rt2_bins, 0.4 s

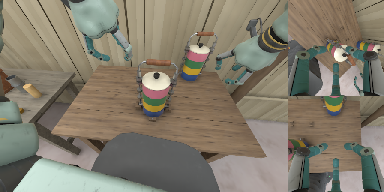R 487 -223 279, 48 0 -88, -36 -91 -19, 51, tips 0 -33 147, 29 17 146, -29 17 146. L 391 160 362, 44 -7 -90, 90 9 43, 59, tips 0 37 147, 32 -19 146, -32 -19 147. Base. Head 12 48. Camera 102 16 509, 65 14 -75, 21 -98 0

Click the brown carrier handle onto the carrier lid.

1 128 128 128 128 128 128 164 128 128 128 128 128 128 128 128 128 128 128 128 128 128 128 149 128 128 128 128 128 128 128 128 128 128 128 128 128 128
